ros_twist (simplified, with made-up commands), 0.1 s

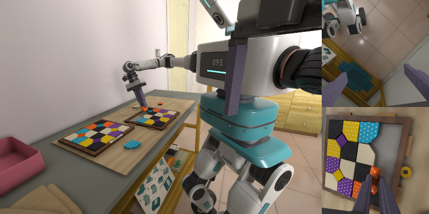R 310 -445 872, -23 28 -93, 60 -72 -36, 15. L 321 300 1081, 0 0 -100, 0 100 0, 128. Base. Camera 534 411 1180, -35 -87 -34, -92 38 -4

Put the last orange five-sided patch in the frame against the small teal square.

right_twist: {linear: {x: 0.005, y: -0.003, z: -0.064}, angular: {x: 0.00, y: 0.00, z: 0.00}}
right_gripper: {position: 0.013}
left_twist: {linear: {x: 0.000, y: 0.000, z: 0.000}, angular: {x: 0.00, y: 0.00, z: 0.00}}
left_gripper: {position: 0.128}
cmd_vel: {linear: {x: 0.000, y: 0.000}, angular: {z: 0.00}}
